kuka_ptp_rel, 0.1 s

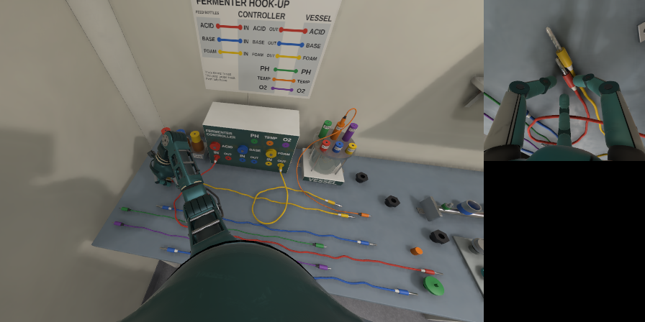R joints -26 41 67 40 -99 106, 518 285 20, 1 0 -100, 32 -95 1, 32, tips 0 -23 153, 22 13 153, -20 12 153. Torso joints 657. Base. Camera 104 -2 695, 61 -1 -79, -1 -100 0

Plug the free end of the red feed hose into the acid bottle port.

PTP_REL {A1 -0.08, A2 0.05, A3 -0.27, A4 -0.05, A5 0.20, A6 -0.07}
GRIP(26.9)
SET_thumb({thumb_x 0.0, thumb_y 4.0, thumb_z 0.0})
SET_middle({middle_x 3.1, middle_y -1.6, middle_z 0.0})
